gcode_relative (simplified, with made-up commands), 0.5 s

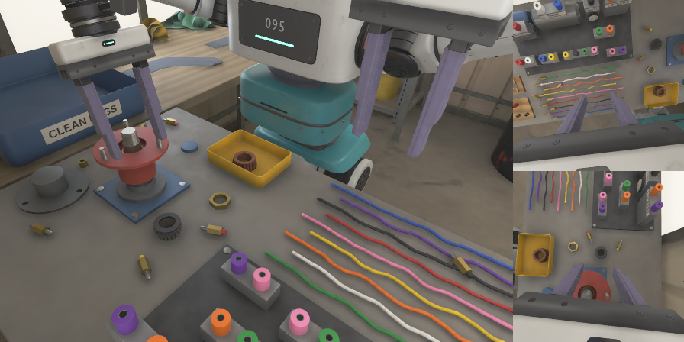R 498 -8 1016, 2 28 -96, 100 -9 0, 70. L 379 339 1119, 0 0 -100, 0 -100 0, 56. Base. Camera 740 432 1326, -62 -49 -62, -63 77 2

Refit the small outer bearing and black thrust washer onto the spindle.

T1 G91 G1 X11.2 Y50.6 Z-76.3 A-14.7 B1.3 C-0.3 S70.2
